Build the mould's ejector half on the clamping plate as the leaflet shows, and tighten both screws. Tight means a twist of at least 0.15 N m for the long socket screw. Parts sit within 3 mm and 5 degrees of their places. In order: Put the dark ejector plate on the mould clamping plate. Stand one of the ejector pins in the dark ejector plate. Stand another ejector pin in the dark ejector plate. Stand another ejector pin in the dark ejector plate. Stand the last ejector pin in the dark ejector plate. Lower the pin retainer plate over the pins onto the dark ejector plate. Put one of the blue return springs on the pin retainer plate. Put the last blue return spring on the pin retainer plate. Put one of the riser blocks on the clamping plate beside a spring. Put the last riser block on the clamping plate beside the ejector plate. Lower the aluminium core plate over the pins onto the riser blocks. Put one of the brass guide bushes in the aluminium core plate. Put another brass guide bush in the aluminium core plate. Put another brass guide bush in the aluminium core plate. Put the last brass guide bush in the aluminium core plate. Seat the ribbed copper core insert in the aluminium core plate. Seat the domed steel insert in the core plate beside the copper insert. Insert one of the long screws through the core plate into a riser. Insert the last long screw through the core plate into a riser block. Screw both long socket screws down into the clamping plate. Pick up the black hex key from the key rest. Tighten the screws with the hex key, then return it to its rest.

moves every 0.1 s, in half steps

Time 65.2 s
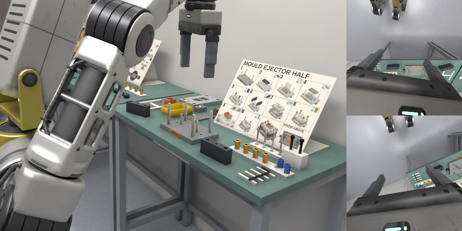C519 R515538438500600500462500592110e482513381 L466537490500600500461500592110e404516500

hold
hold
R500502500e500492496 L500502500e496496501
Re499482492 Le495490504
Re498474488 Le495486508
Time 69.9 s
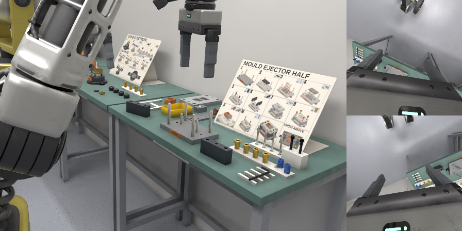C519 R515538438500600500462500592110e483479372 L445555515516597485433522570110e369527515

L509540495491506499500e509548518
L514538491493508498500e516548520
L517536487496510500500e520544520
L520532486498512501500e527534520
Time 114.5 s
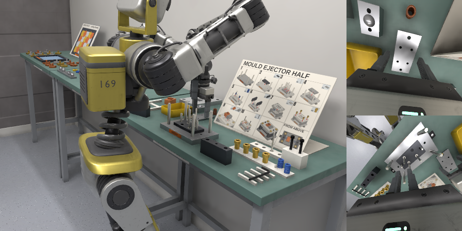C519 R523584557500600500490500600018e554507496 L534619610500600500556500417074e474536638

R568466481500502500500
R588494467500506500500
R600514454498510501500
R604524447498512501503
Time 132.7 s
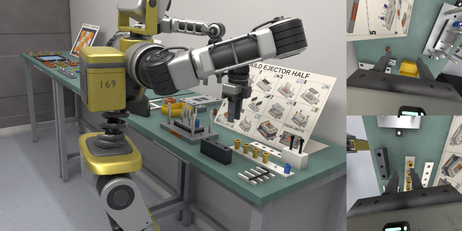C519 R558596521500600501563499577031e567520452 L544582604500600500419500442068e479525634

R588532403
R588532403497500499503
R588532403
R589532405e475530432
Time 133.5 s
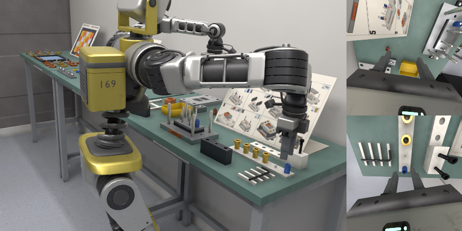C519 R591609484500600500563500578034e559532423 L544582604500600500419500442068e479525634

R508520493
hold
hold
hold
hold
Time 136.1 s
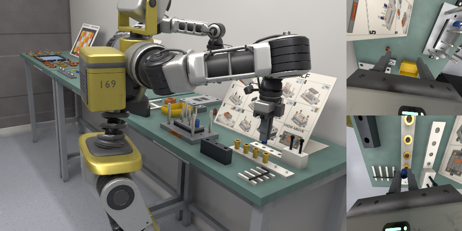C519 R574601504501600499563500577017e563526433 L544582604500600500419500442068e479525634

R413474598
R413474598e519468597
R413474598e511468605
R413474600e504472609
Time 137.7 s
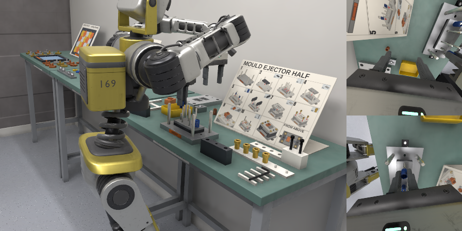C519 R512599574500600499563500577017e547521515 L544582604500600500419500442068e479525634

R501526502
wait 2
R502500499
R502502499
R502508499
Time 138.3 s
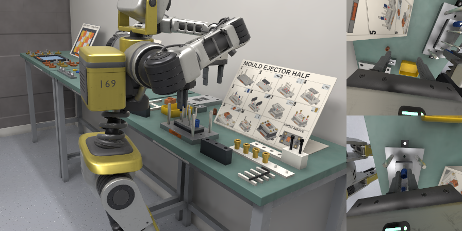C519 R512601574500600500563500578017e547522515 L544582604500600500419500442068e479525634

R500518500
R500530500
R500536500
R500532500
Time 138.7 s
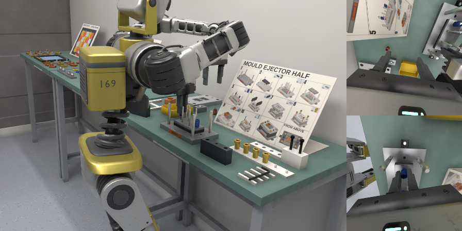C519 R513607574500600500563500577017e547525517 L544582604500600500419500442068e479525634

R500522500
R500512500
hold
hold
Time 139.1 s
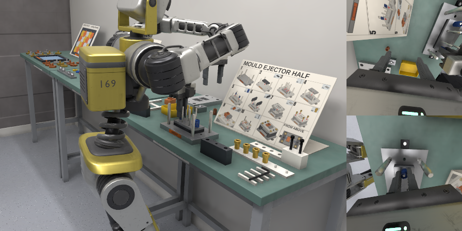C519 R512610574500600500563500577017e547527517 L544582604500600500419500442068e479525634

R500500500500500500511
hold
hold
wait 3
R500492500
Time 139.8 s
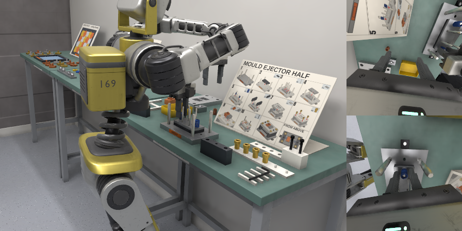C519 R512610574500600500563500577028e547527517 L544582604500600500419500442068e479525634

R500478500
R501454497
R502426493
R508410480
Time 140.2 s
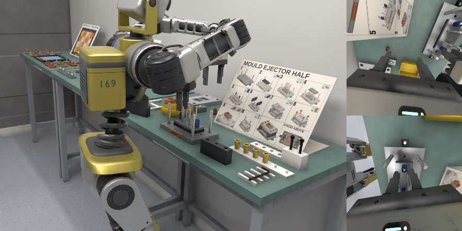C519 R513600574500600500563500578028e547522515 L544582604500600500419500442068e479525634

R514408458
R524424433
R533446411e539456411
R538466394e542466399
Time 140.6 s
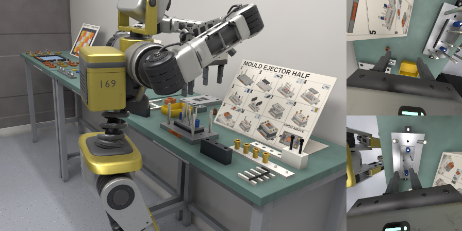C519 R518584560500600500563500577028e554512500 L544582604500600500419500442068e479525634

R540480389e543478390
R541486387e537486386
R541488385e530494380
R538490394e522500385
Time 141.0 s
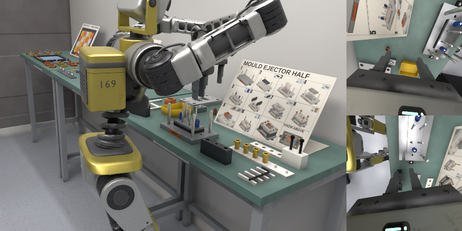C519 R526580536500600501563499578028e561508475 L544582604500600500419500442068e479525634

R531496412e513506402
R522506439
R511518466
R504520488
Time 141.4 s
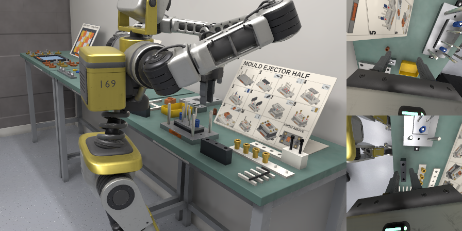C519 R531581522500600500563500577028e563510460 L544582604500600500419500442068e479525634

R501512497
hold
hold
hold
B496500500
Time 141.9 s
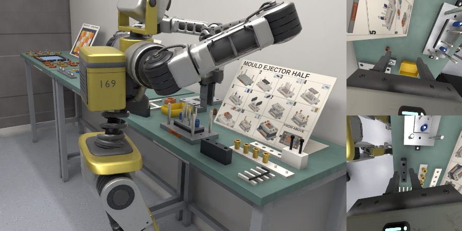C519 R531582522500600500563500577028e564511460 L544582604500600500419500442068e479525634

B485500500
B473500500
B469500500
B478500501
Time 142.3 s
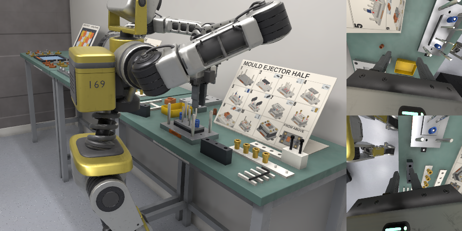C519 R522582518500600500563500577028e555511456 L535582600500600500419500442068e470525630

hold
hold
hold
hold
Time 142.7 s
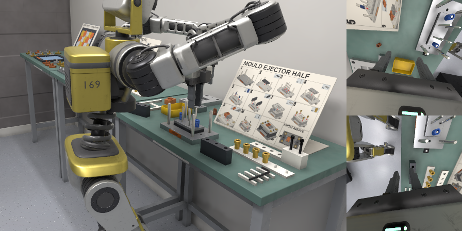C519 R521582518500600500563500578028e554511456 L534582600500600500419500442068e468525629

hold
hold
hold
hold
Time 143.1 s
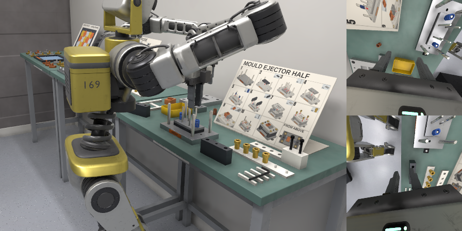C519 R521582518500600500563500578028e554511456 L534582599500600500419500442068e468525629

R509508495500502500503
R521518488500506500507
R541532478500512500500
R557546468500516500506
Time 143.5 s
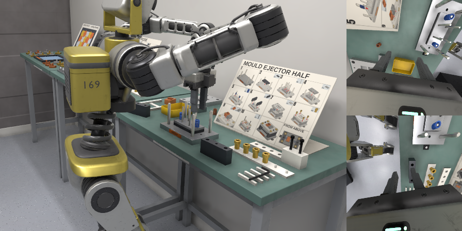C519 R525586515500600500567500575035e555513452 L534582599500600500419500442068e468525629

R569558462500518500500
R575566460500520500503
R564570466500518500500
R546568474500514500500e504534475
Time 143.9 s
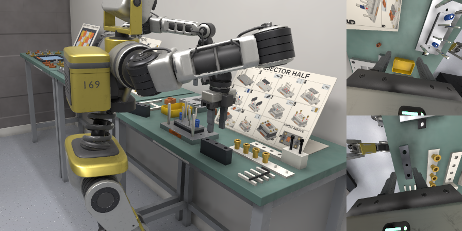C519 R540600507499600500576501565044e556524440 L534582599500600500419500442068e468525629

R525554487
R511536496501502497500
R502518499
hold
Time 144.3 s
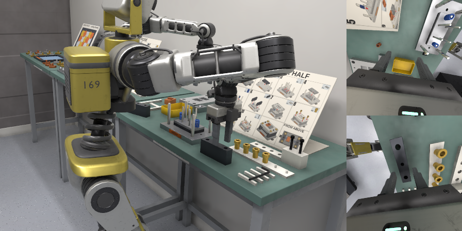C519 R543608505500600500578500562044e557528439 L534582599500600500419500442068e468525629

hold
hold
R500510500
R500522500
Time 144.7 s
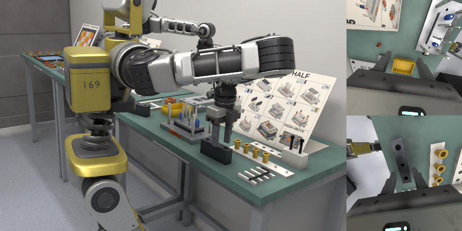C519 R543610505500600500578500562044e557528439 L534582599500600500419500442068e468525629

R500532500
R500534500
R501528502
R501520502
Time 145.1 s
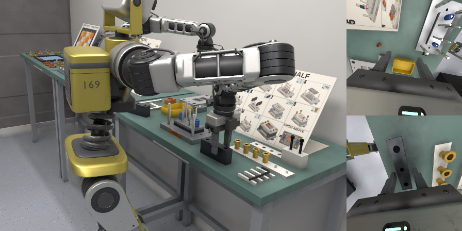C519 R543616506500600500578500562044e558532441 L534582599500600500419500442068e468525629

R500510500
hold
hold
R500500500500500500472
hold
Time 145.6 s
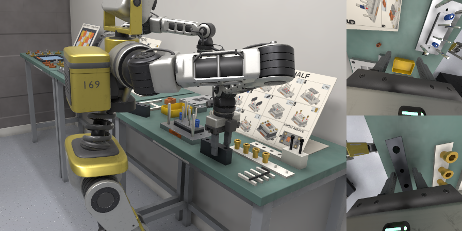C519 R543617506500600500578500562037e559532441 L534582599500600500419500442068e468525629

hold
hold
hold
hold
R500484500 L484504504500498500500
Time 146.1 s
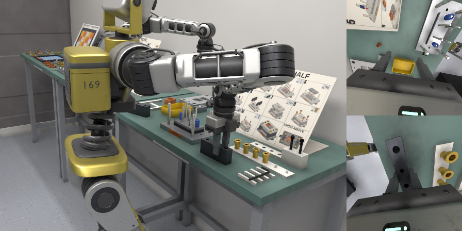C519 R543617506500600500578500562028e559532441 L534582599500600500419500442068e468525629

R499466503500502500500 L467508508500496500495
R497432514502512499500e490460497 L436514517500492500500
R489400523502524499500 L409522525500490500496
R483404540502542499500 L391526530500486500500
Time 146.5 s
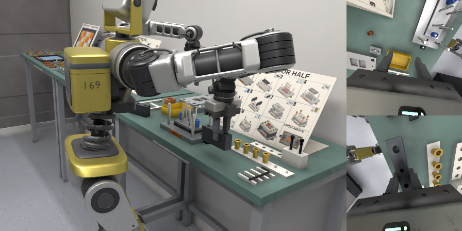C519 R542603509501600499586500552028e557526442 L518586604500600500423500437059e456528634

R477414553503558501500 L385528530500486500496
R477432558501568502500 L382530533500486500500
R475444560502570499500e492458560 L382530533500486500496
R474460561502568499500e491464563 L381530531501486502500
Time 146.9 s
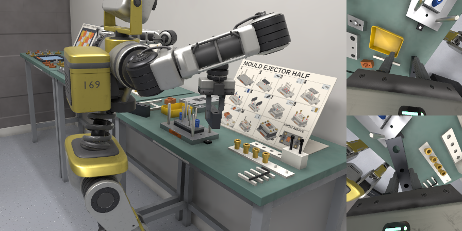C519 R537591521500600499600500504028e556517453 L493592611501600500430501429051e428540634

R476466562503568501500e489468562 L381530531501486502496
R475470560503570501500e484470561 L381530531501484502500
R475468560504570499500e481470558 L385530530501486502497e380574419
R474468561504570499500e477470558 L401538526501488502500e403560417
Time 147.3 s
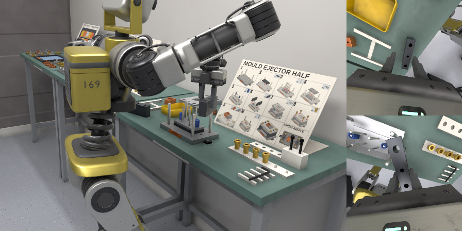C519 R532585534500600499589500454028e553510467 L469599617501600500438501421044e400555621

R475472558504568499500e474472557 L425546521501492502500e427538429
R479486553502562499500e475480554 L454546515501496502500e457518454
R482502545502552499500e479488548 L481538505
R489516528502532499500e487498535 L494522502
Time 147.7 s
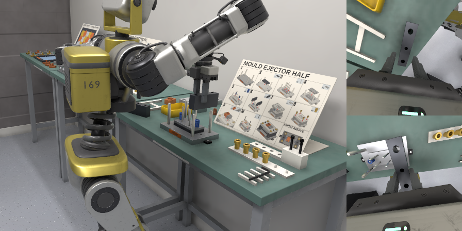C519 R527585545499600500562500421028e548506479 L460608619500600500440500420044e389561610

R496520512502514499500e496504518
R499512503 L500500500500498500500
R500498500501502497500
hold
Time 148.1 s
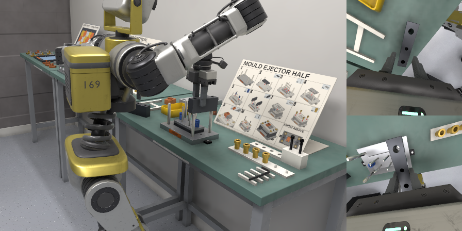C519 R527588546499600500558500419028e548507482 L460608619500600500441500419044e389560610

hold
R500492500503500497500 L499508498
R502492499505500492500 L499520498
R503492501505500492500 L499530498
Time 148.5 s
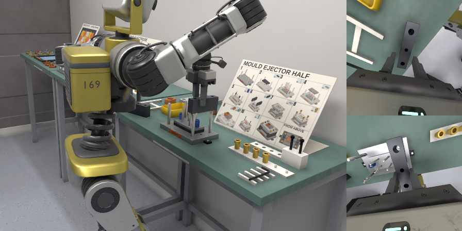C519 R527588545503600502558500419028e548507481 L460611619500600500441500419044e389560610

R501494502505500492500 L499534498
R500502500 L499528498
R500512500 L500520500
R500526500 Le499508498
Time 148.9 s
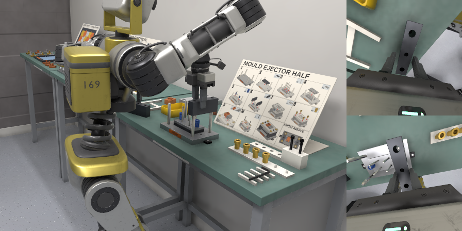C519 R527591546505600503558500419028e547506482 L461617619500600500441500419044e389559610

R500538500 L500502500500500500472
R498548501
R500556500
R500556500
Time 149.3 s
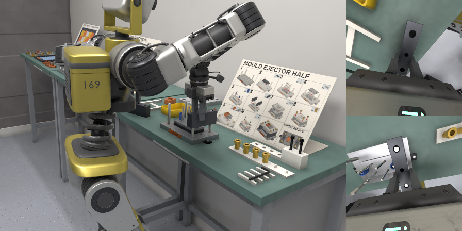C519 R527604546505600503558500419028e549512486 L461617619500600500441500419028e389560610

R500552500
R500536500
R500520500
hold
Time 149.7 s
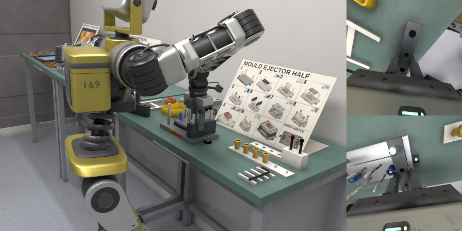C519 R527612546505600504558500419028e549516489 L461617619500600500441500419028e389560610

hold
R499496498
hold
R499502498498500501510 L500498500
R500502500498500501507 L500484500
R500500500 L506464498500496500500
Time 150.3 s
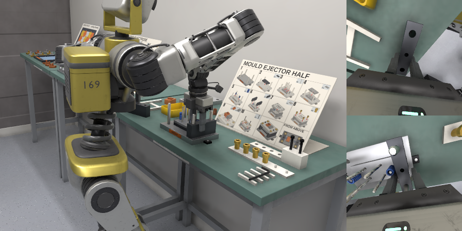C519 R527612546506600503558499419035e549516490 L460616619499600500441499419028e389560610

L533442490499484498500
R499498496 L559432480499470498500
R499488498 L583430469499456498500
R499470498 L594440461499446498500
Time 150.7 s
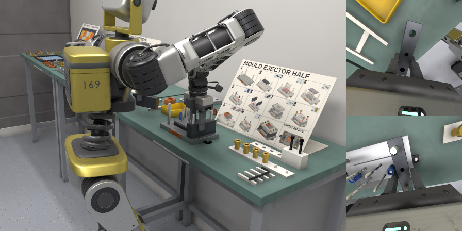C519 R527611546505600503558499419035e549516489 L471604615499600500459499409028e400555621

R500442496 L595448450499440498500
R504420492 L591452441501436497500
R511408477499500503500 L582450429501436497500
R518410457e499458428 L572450418499436496500e615426523
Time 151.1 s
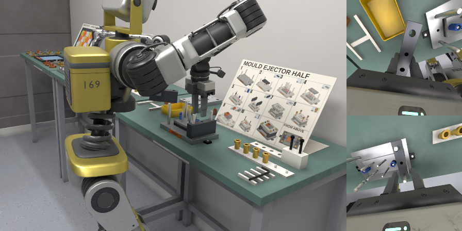C519 R528595544505600503558499419035e549509481 L490595603498600501504501400028e426540634

R528422436498500505500e503466411 L560450408499438496500e612424508
R533438422496500506500e506480402 L548452405501440497500e609426494
R533458428496500506500e504492413 L542460412499446498500e599436485
R526476443 L535468427499456496500e579446477
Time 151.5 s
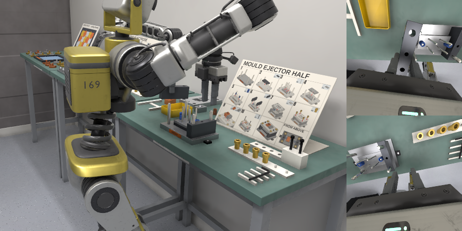C519 R535581529501600501558500419035e549503462 L501587583498600500546501411028e450525634

R513496467 L521488454499470496500
R505512483498500501500 L511506477501484497500
R502514495 L504508494
hold
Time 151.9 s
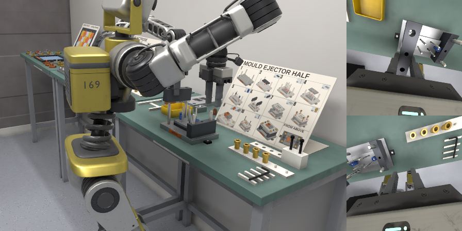C519 R537582525500600500558500419035e550504457 L504588577499600500558501419028e458521631

hold
hold
hold
L502492499501500497500
L503492501
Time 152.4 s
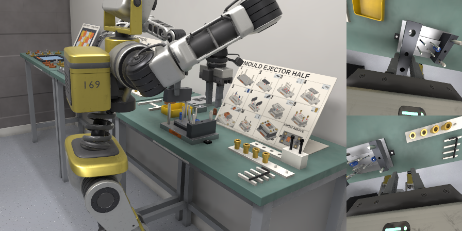C519 R537582525500600500558500419035e550504457 L504588577499600500558500419028e458521631

L503492501501500497500
hold
hold
hold
L499492498502500495500
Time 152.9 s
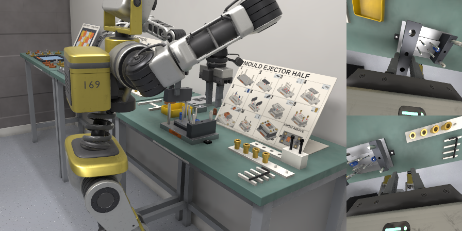C519 R537582525500600500558500419035e550504457 L504588577500600500558500419028e458522631

L501492497505500492500
L501492497507500491500
L502492499507500491500
L500498500
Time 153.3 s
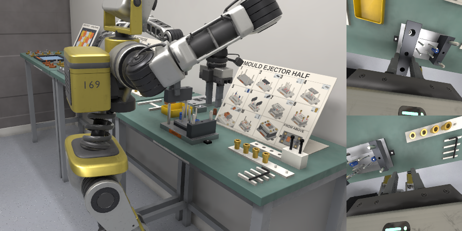C519 R537582525500600500558500419035e550504457 L505588577506600504558500419028e458521631

L500506500
L499516498
L500522500
L499534498
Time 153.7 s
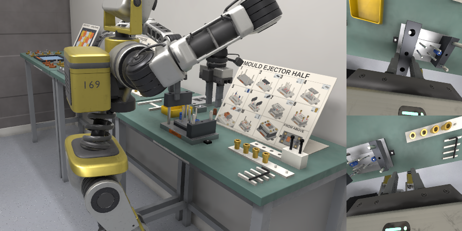C519 R537582525500600500558500419035e550504457 L505594577506600504558500419028e459523631

L499544498
L499550498e519520499
L499550498e517518500
L499544498e516518498
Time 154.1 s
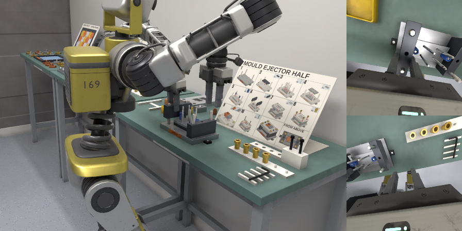C519 R537582525500600500558500419035e550504457 L504606577506600505558500419028e463527632

L499538498e513518500
L499526498e510514498
L499512498e506508498
L499500498e501502497
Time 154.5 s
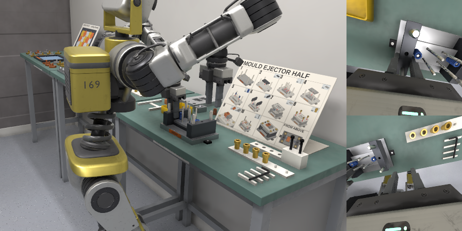C519 R537582525500600500558500419035e550504457 L504611577506600505558500419028e466531632

hold
hold
hold
L500502500498500501510
L500500500498500501507
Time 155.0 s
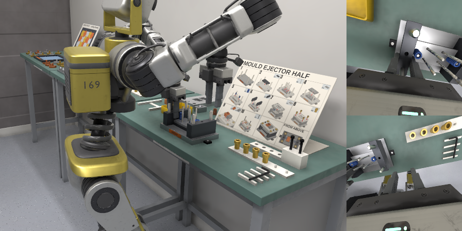C519 R537582525500600500558500419035e550504457 L505611577507600505558500419035e466531632

hold
L500496500
L498482501
L498460501
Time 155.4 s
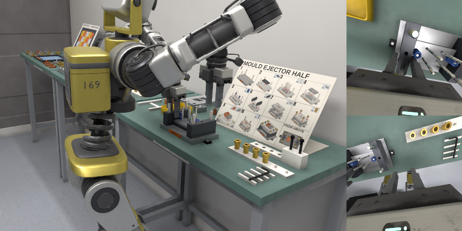C519 R537582525500600500558500419035e550505457 L505610577506600504559500419035e465530632

L500428500499500503500
L502400499e471452496
L504392499496500506500e472452493
L504402499493500509500e479462491
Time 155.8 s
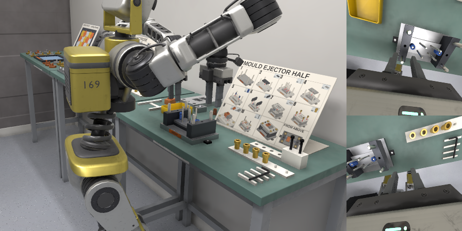C519 R537582524500600500558500419035e550504457 L505591577505600503559500419035e459522631

L503438501495500508500
L503472501498500505500
hold
hold
